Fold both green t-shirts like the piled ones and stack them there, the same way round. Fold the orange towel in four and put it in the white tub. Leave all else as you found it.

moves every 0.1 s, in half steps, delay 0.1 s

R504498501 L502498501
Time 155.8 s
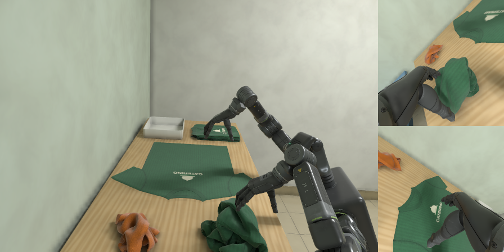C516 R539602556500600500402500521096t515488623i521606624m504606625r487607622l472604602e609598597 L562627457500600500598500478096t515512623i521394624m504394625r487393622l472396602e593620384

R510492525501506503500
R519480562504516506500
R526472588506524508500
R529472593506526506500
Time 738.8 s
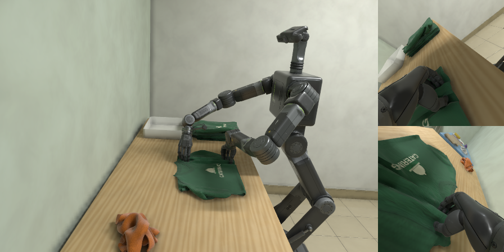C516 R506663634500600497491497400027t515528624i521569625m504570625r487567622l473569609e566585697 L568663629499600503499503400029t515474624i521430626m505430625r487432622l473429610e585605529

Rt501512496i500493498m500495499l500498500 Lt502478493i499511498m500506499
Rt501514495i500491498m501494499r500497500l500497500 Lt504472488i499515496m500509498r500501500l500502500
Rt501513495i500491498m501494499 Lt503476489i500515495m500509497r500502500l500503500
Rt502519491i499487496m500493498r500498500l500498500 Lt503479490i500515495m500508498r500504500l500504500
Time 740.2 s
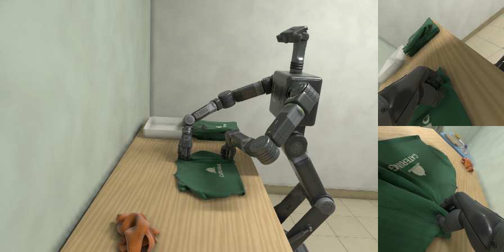C516 R506663634500600497491497400003t516544621i520562625m504562624r487560622l472560609e566586697 L568663629500600503498503400002t517455620i522437625m505438625r487439622l473440610e585605529

Rm500490496r500497500 Lm500511496
Rt503527485l500499500 Li498521492r501504499l500501500
Ri498480492m500489496 Lt503475486
Lm500511496
Ri499479492r501497499 Li499522492l500501500
Rt504528485
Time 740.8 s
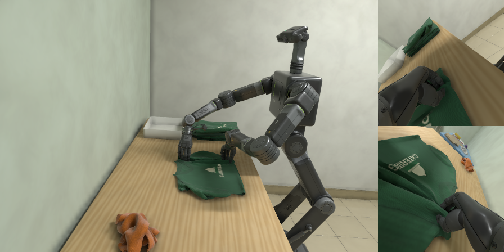C516 R507663634499600497492497400002t516544621i520562625m503561625r487558623l472558609e566586697 L568663629500600503498503400002t516455620i520437625m504439625r487441622l472441610e585605529

Rl500499500
R501502503 Lt504474485i500522491m501511495r500504500l500501500
Rt503529484i498478491m501489495r500497499
R502492501 L503494499
R501476498500500500500l500499500e493480508 L503478499
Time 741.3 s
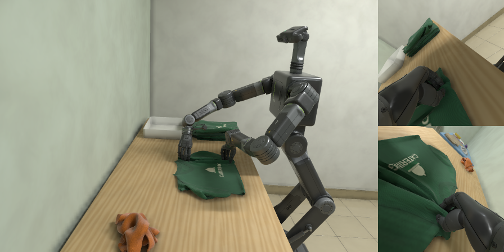C516 R506663634499600497491497400002t517544622i522562625m504561625r487558622l472558609e566586697 L568663629500600503498503400002t516455621i520437626m504439625r487442623l472442610e585605529

R499460497r500497499 L502462501500500500500
R499452496498500499500 L504452501
R502446494 L504446499502500501500
R501436492496500501500 L503438497504500499500
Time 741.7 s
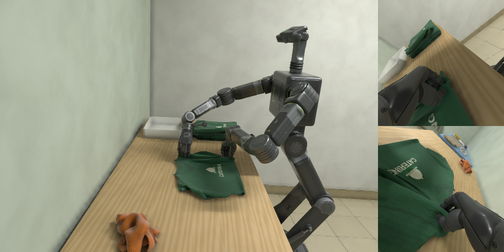C516 R506657634500600497492497400002t517544622i520562626m504561625r487557622l472557609e565581700 L568657629500600503498503400002t516455621i520437626m504440625r487443623l472443610e584603528

R501430492496500501500 L502432494504500499500
R501430492496500501500e492462516 L501430492504500499500
R499430491496500501500e495462515 L501430492504500499500
R499430491496500501500e497464514 L503432492504500499500
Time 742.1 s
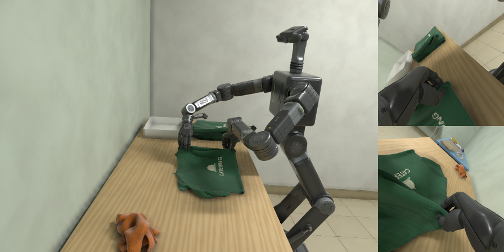C516 R506644632499600494492494400002t517544622i520562626m504561625r487557622l472557609e563574704 L568643628500600506498506400002t516455621i520437626m504440625r487443623l472443610e582598525

R501430490494500500500e498468512 L503432492504500499500
R501430492494500500500 L502430494504500499500
R501444496 L503444497
R503470499 L503472499
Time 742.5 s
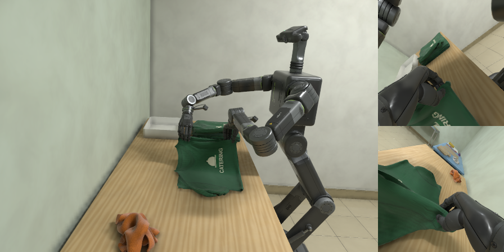C516 R506629629499600490492490401002t517544622i520562626m504561625r487557622l472557609e563567707 L568629626500600510498510400002t516455621i520437626m504440625r487443623l472443609e580592522

hold
hold
hold
hold
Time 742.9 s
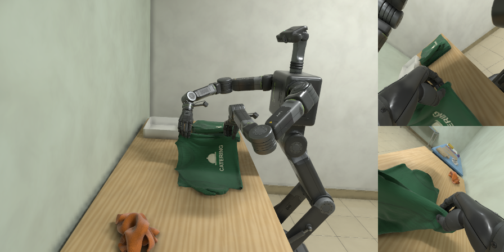C516 R506626629499599490492490401002t517544622i520562626m504561625r487557622l472557609e563565707 L568626626500600510498510401002t516455621i520437626m504440625r487443623l472443610e579591522

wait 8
R503460492496502501500 L503460492504500499500
R501422485491502501500 L502422484508500501500
R502402484490500503500e499458510 L501404479510500501500
R503406486490500503500e496460505 L502408482511500500500
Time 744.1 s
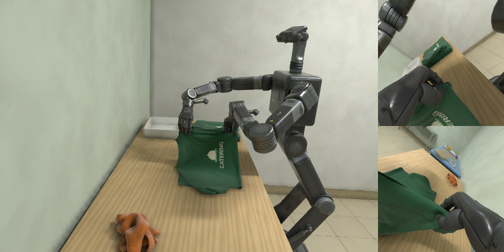C516 R505618627499599487491487401002t517545621i520563626m504561625r487557622l472557609e563563708 L568618624500599513498513401002t516455621i520437626m504440625r487443623l472443610e579587519

R501406485490500503500e499460504 L502408482511500500500
R499404485490500503500e498462499 L500406483509500499500
R502408484491500501500m501488495e499464497 L500408483509500499500
R503408486489500500500e500466500 L501408485509500499500
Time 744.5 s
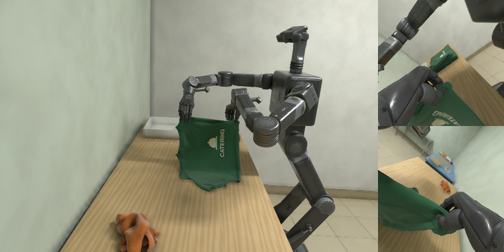C516 R505599624497598480492480402002t517545621i520563626m504561625r487557622l472557609e563554710 L568599620500598520498520402001t516455620i520437626m504440625r487443623l472443610e579579515

R502410494489500502500 L503410491510500501500
R501410504489502502500 L502412501510500501500
R503414510490502503500 L502416505511500500500
R502416511490502505500 L504418508511500500500t503474486e485466505
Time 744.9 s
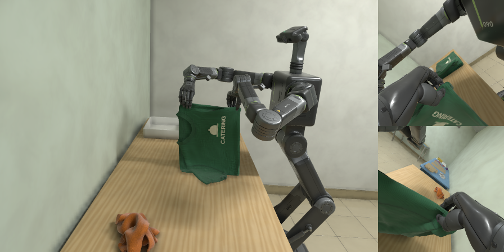C516 R505580622495596473492473404002t517545621i520563626m504561626r487557622l472557609e563547710 L568580618500596527498527404001t516455620i520437626m504440625r487443623l472443610e578572513

R500416511488500504500 L502416507511500500500
R501418509489500502500e507468505 L502416507511500500500
R501416509489500502500 L502416505511500500500t503474485i500523491m501511495l500501500
R503414510490502503500 L504416506511500500500
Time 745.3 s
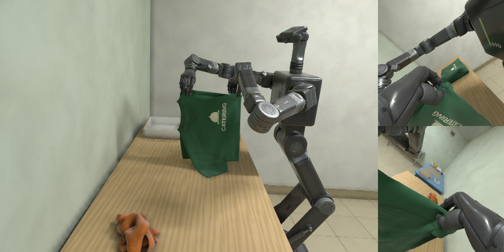C516 R505563623493594466492465407002t517545621i520563626m504561626r487557622l472557609e564542712 L568563620500594535498535406001t516454621i520437626m504440625r487443623l472443610e575565515

R504414514490502503500 L502414511511500500500
R502410520489502502500 L502412518511500500500t503474485
R503412522489500502500e508468501 L503412520511500500500
R503410522490500505500 L502412520511500500500r500503499
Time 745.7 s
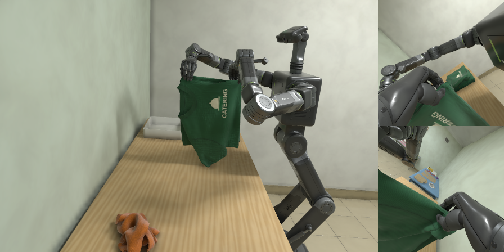C516 R505547625491591460492459409002t517545621i520563626m504561626r487557622l472557609e566536713 L568547621501591541498541409001t517454621i520437626m504440625r487443623l472444609e570558519

R503408522490502505500 L502410518511500500500
R503410520489502502500 L502410518511498500500
R503410520489502502500 L504410518513500500500m500512495e486452529
R502418520490500503500 L504416518510500501500e490454524
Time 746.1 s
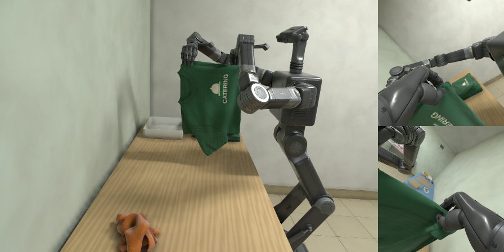C516 R505526630488587452492451413002t517545621i520563626m504561626r487557622l472557609e567529712 L568526626501588548499548412001t517454621i520437626m504440625r487444623l472444609e565549525

R502446511 L502448511506500500500
R503480503497500501500 L503480503t503473485i499524490
hold
hold
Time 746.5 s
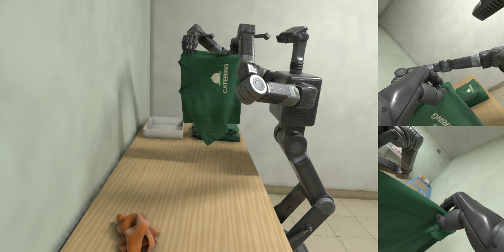C516 R505514632487585448493447415002t517545621i520563626m504561626r487557622l472557609e568525710 L568515629501585552499552415001t516454621i519437626m503440626r487444622l472444609e564542529

R502498501 Ll500501500
Lm502511495
L504498501
L506498502
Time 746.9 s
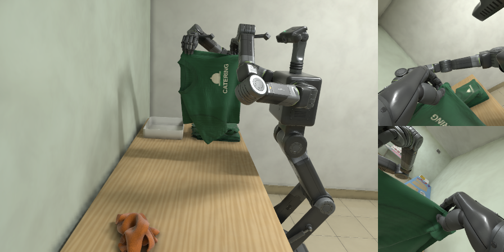C516 R505515632487585448493447415002t517545621i520563626m504561626r487557622l472557609e568525710 L568515628501585553499553415000t516454621i515437625m503441625r487445622l472444610e564542529

hold
hold
hold
hold
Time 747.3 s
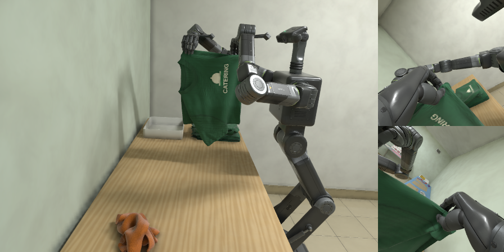C516 R505515632487585448493447415002t517545621i520563626m504561626r487557622l472557609e568525710 L568515629501585553499553415000t516454621i515437625m504441626r487445622l472444609e564542529

hold
hold
hold
hold
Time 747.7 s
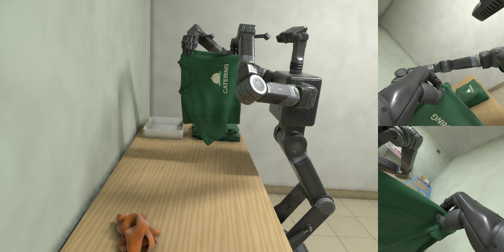C516 R505515632487585448493447415002t517545621i520563626m504561626r487557622l472557609e568525710 L568515629501585553499553415000t516454621i515437625m504441626r487445622l472444609e564542529

hold
hold
hold
hold
hold
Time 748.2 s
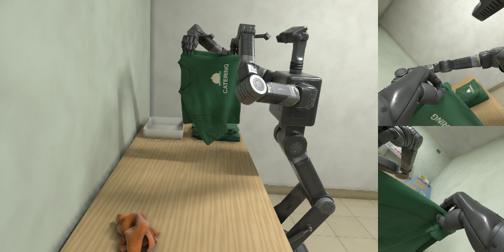C516 R505515632487585448493447415002t517545621i520563626m504561626r487557622l472557609e568525710 L568515629501585553499553415000t516454621i515437625m504441626r487445622l472444609e564542529

hold
hold
hold
hold
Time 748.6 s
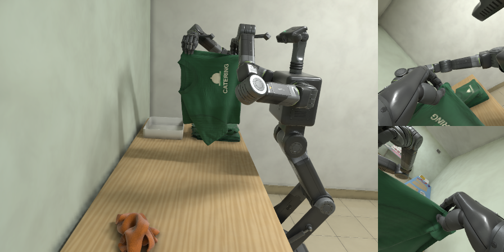C516 R505515632487585448493447415002t517545621i520563626m504561626r487557622l472557609e568525710 L568515629501585553499553415000t516454621i515437625m504441626r487445622l472444609e564542529

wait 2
B500498500
B499493500
B498487500
B497480500
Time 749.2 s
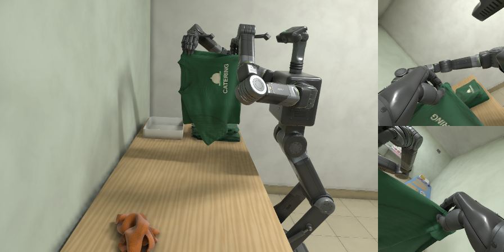C516 R505515633487585448493447415002t517545621i520563626m504561626r487557622l472557609e568525711 L568515629501585553499553415000t516454621i516437625m504441626r487445622l472444609e564542530

B496473499
B495467499
B494461499
B494456500
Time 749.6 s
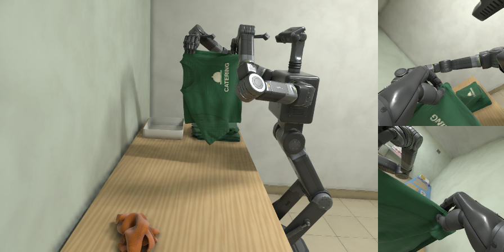C516 R507515645487585448493447415002t517545621i520563626m504561626r487557622l472557609e571525723 L570515641501585553499553415000t516454621i516437625m504441626r487445622l472444609e566542542

B493452500
B492448499
B492444499
B492440499
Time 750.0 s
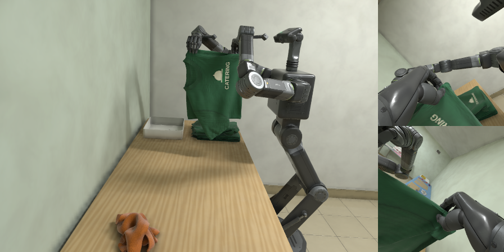C516 R512515668487585448493447415002t517545621i520563626m504561626r487557622l472557609e575525743 L575515664501585553498553415000t516454621i516437625m504441626r487445622l472444609e570542562

B491437499
B490435499
B491435499
B491435499
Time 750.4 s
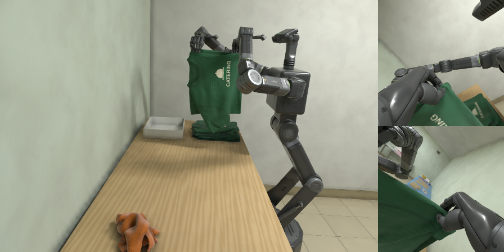C516 R517515697487584448493447416002t517545621i520563626m504561626r487557622l472557609e580525771 L580515693501585553498553415000t516454621i516437625m504441626r487445622l472444609e575542590

B490435499
B490436500
B491438500
B492441499
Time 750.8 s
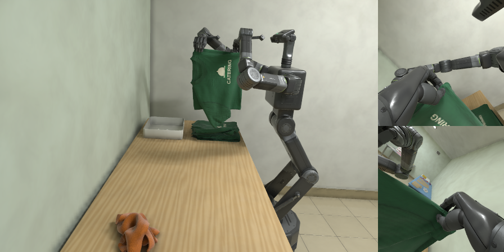C516 R523515726487584448492447416002t517545621i520563626m504561626r487557622l472557609e586525799 L586515721502585553498553415000t516454621i516437625m504441626r487445622l472444609e580542618

B492443499
B492447499
B493451499
B494456499
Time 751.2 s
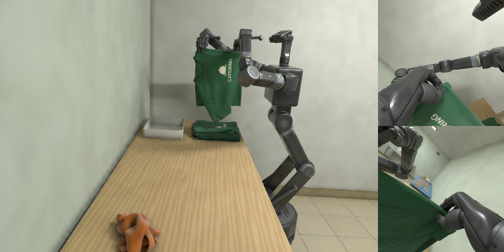C516 R527515751486584448492447416002t517545621i520563626m504561626r487557622l472557609e591525824 L591515746502585553498553415000t516454621i516437625m504441626r487445622l472444609e585542643

B495462500
B495467500
B496473500
B497480499
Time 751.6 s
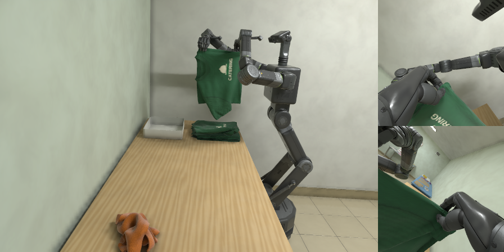C516 R531515767486584448492447416002t517545621i520563626m504561626r487557622l472557609e594525842 L594515763502585552498552415000t516454621i516437625m504441626r487445622l472444609e588542661

B498486500
B499493500
hold
hold
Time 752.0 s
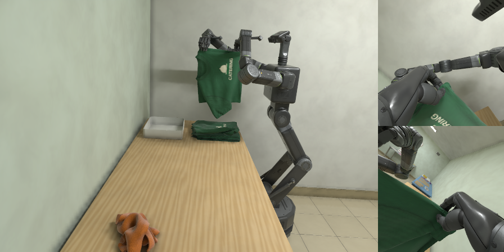C516 R532515772486584448492447416002t517545621i520563626m504561626r487557622l472557609e596525848 L595515768502585552498552415000t516454621i516437625m504441626r487445622l472444609e590542667

hold
hold
hold
hold
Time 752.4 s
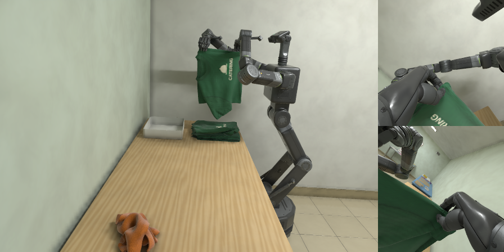C516 R532515771486585448492447415002t517545621i520563626m504561626r487557622l472557609e596525848 L595515766502585553498553415000t516454621i516437625m504441626r487445622l472444609e590542667

hold
hold
hold
hold
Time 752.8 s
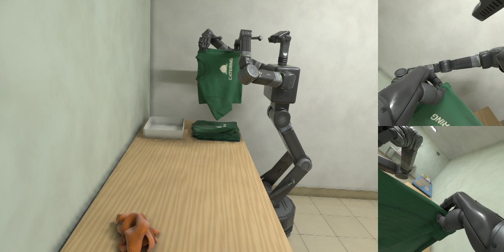C516 R532515772486584448492447416002t517545621i520563626m504561626r487557622l472557609e596525848 L595515767502585553498553415000t516454621i516437625m504441626r487445622l472444609e590542667

hold
hold
hold
hold
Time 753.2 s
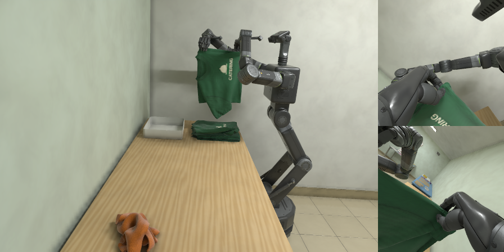C516 R532515771486585448492447416002t517545621i520563626m504561626r487557622l472557609e596525848 L595515767502585553498553415000t516454621i516437625m504441626r487445622l472444609e590542667

hold
hold
hold
hold
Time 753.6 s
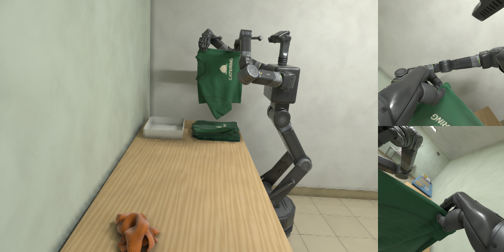C516 R532515771486585448492447416002t517545621i520563626m504561626r487557622l472557609e596525848 L595515767502585553498553415000t516454621i516437625m504441626r487445622l472444609e590542667

hold
hold
hold
hold
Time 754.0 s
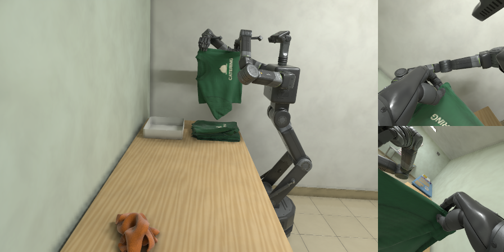C516 R532515771486585448492447416002t517545621i520563626m504561626r487557622l472557609e596525848 L595515767502585553498553415000t516454621i516437625m504441626r487445622l472444609e590542667

hold
hold
hold
hold
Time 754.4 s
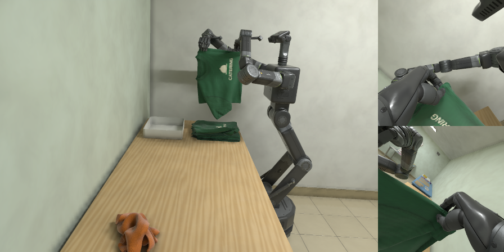C516 R532515771486585448492447416002t517545621i520563626m504561626r487557622l472557609e596525848 L595515767502585553498553415000t516454621i516437625m504441626r487445622l472444609e590542667

hold
hold
hold
hold
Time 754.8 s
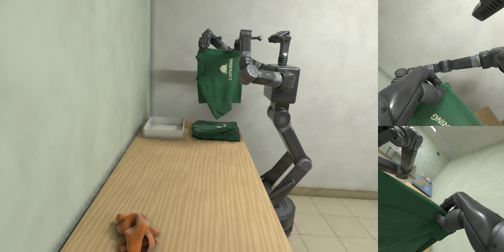C516 R532515771486585448492447416002t517545621i520563626m504561626r487557622l472557609e596525848 L595515767502585553498553415000t516454621i516437625m504441626r487445622l472444609e590542667

hold
hold
hold
hold
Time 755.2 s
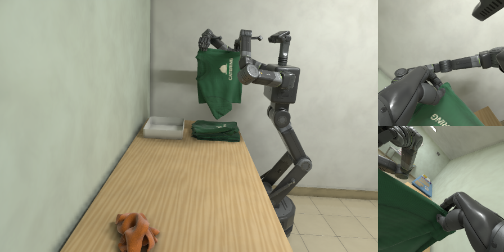C516 R532515771486585448492447416002t517545621i520563626m504561626r487557622l472557609e596525848 L595515767502585553498553415000t516454621i516437625m504441626r487445622l472444609e590542667

hold
R501506522503498499500 L502508526497498501500
R498516542508496496500 L500518549493496502500
R499524552508496496500 L501524558491498501500
R502524549507498498500 L504524550492500499500
